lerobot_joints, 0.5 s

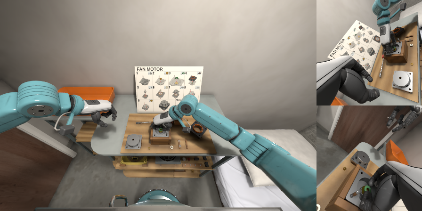R joints 49 24 -56 100 63 -70 -24, 430 -13 75, 0 0 -100, 15 99 0, 7, tips 17 30 107, 18 60 108, 7 44 67. L joints 62 70 -56 136 68 -64 24, 398 207 202, 0 0 -100, -77 64 0, 12, tips 15 -27 125, 15 -66 126, 6 -43 74. Torso joints 320. Base. Head 0 47. Camera 143 0 575, 68 0 -73, 0 -100 0
{"right_j1.pos": 48.9, "right_j2.pos": 23.6, "right_j3.pos": -56.0, "right_j4.pos": 100.4, "right_j5.pos": 63.3, "right_j6.pos": -70.4, "right_j7.pos": -24.4, "right_grip.pos": 7, "right_thumb_x.pos": 17.1, "right_thumb_y.pos": 30.4, "right_thumb_z.pos": 106.5, "right_index_x.pos": 18.3, "right_index_y.pos": 60.5, "right_index_z.pos": 107.7, "right_middle_x.pos": 6.6, "right_middle_y.pos": 44.5, "right_middle_z.pos": 67.1, "left_j1.pos": 61.7, "left_j2.pos": 70.2, "left_j3.pos": -56.2, "left_j4.pos": 136.0, "left_j5.pos": 68.2, "left_j6.pos": -64.1, "left_j7.pos": 24.4, "left_grip.pos": 13, "left_thumb_x.pos": 15.5, "left_thumb_y.pos": -27.2, "left_thumb_z.pos": 124.7, "left_index_x.pos": 15.4, "left_index_y.pos": -66.0, "left_index_z.pos": 125.6, "left_middle_x.pos": 6.3, "left_middle_y.pos": -43.3, "left_middle_z.pos": 74.2, "t1.pos": 319.6, "forward.pos": 0.0, "left.pos": 0.0, "turn_left.pos": 0.0, "pan.pos": 0.0, "tilt.pos": 47.1}

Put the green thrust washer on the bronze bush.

{"right_j1.pos": 48.8, "right_j2.pos": 23.6, "right_j3.pos": -56.0, "right_j4.pos": 100.2, "right_j5.pos": 63.3, "right_j6.pos": -70.1, "right_j7.pos": -24.6, "right_grip.pos": 6, "right_thumb_x.pos": 17.7, "right_thumb_y.pos": 30.9, "right_thumb_z.pos": 106.5, "right_index_x.pos": 18.3, "right_index_y.pos": 59.5, "right_index_z.pos": 107.7, "right_middle_x.pos": 6.6, "right_middle_y.pos": 44.5, "right_middle_z.pos": 67.2, "left_j1.pos": 61.8, "left_j2.pos": 70.2, "left_j3.pos": -56.2, "left_j4.pos": 136.0, "left_j5.pos": 68.2, "left_j6.pos": -64.1, "left_j7.pos": 24.4, "left_grip.pos": 13, "left_thumb_x.pos": 15.4, "left_thumb_y.pos": -26.9, "left_thumb_z.pos": 124.8, "left_index_x.pos": 15.3, "left_index_y.pos": -65.8, "left_index_z.pos": 125.5, "left_middle_x.pos": 6.2, "left_middle_y.pos": -43.4, "left_middle_z.pos": 73.8, "t1.pos": 319.6, "forward.pos": -0.1, "left.pos": 0.0, "turn_left.pos": 0.0, "pan.pos": 0.1, "tilt.pos": 47.2}
